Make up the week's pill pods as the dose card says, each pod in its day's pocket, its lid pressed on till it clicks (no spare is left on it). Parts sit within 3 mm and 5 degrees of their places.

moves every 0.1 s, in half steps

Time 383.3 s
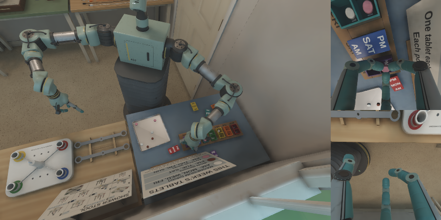C562 R368714362500600500402500522062t500415646i513508647m486508647e339646426 L555730314500600500549500413012t500514631i512493631m488493631e600658367

hold
Lt500495497i492504495m508504496
Lt500498499i497501498m503501498
Lt500501500i501500500m499500500
Lt500502500i502499500m498499500
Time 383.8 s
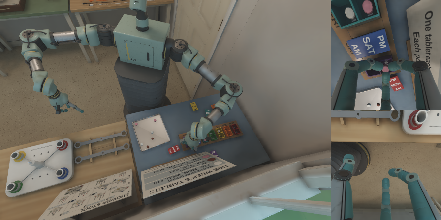C562 R368714362500600500402500522062t500415646i513508647m486508647e339646426 L555730314500600500549500413013t500514632i513493632m487493632e600658367

Lt500504500i503499500m497498500
Li502499500
Li502499500
Lt500502500i502499500m498499500
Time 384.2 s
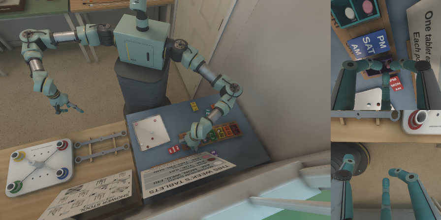C562 R368714362500600500402500522062t500415646i513508647m486508647e339646426 L555730314500600500549500413020t500518632i516491632m484491632e600658367

L499496502
L499484502t500501501i501499501
L499470502m499499501
L499462502
